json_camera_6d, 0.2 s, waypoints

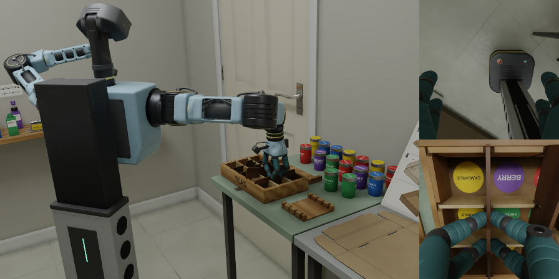R 233 124 1450, 7 94 32, -46 -26 85, 0, tips 18 -7 130, 19 7 130, -19 6 130, -19 -7 130. L -414 -147 1668, 7 95 31, 93 6 -37, 112, tips 19 66 131, 19 -66 131, -19 -66 131, -19 66 131. Base. Camera 649, -7 -95 -31
{"right": {"position": [0.233, 0.124, 1.450], "rotation": [-0.884, 0.209, -0.419, -0.463, -0.257, 0.848], "gripper": 0.000, "thumb": [0.018, -0.007, 0.130], "index": [0.019, 0.007, 0.130], "middle": [-0.019, 0.006, 0.130], "ring": [-0.019, -0.007, 0.130]}, "left": {"position": [-0.414, -0.147, 1.668], "rotation": [0.370, -0.313, 0.875, 0.927, 0.058, -0.371], "gripper": 0.112, "thumb": [0.019, 0.066, 0.131], "index": [0.019, -0.066, 0.131], "middle": [-0.019, -0.066, 0.131], "ring": [-0.019, 0.066, 0.131]}, "base": [0.000, 0.000, 0.000]}

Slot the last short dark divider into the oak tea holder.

{"right": {"position": [0.234, 0.135, 1.454], "rotation": [-0.884, 0.208, -0.419, -0.463, -0.257, 0.848], "gripper": 0.000, "thumb": [0.018, 0.011, 0.119], "index": [0.019, -0.022, 0.111], "middle": [-0.019, -0.021, 0.111], "ring": [-0.019, 0.020, 0.111]}, "left": {"position": [-0.414, -0.147, 1.668], "rotation": [0.370, -0.314, 0.875, 0.927, 0.058, -0.371], "gripper": 0.112, "thumb": [0.019, 0.066, 0.131], "index": [0.019, -0.066, 0.131], "middle": [-0.019, -0.066, 0.131], "ring": [-0.019, 0.066, 0.131]}, "base": [0.000, 0.000, 0.000]}
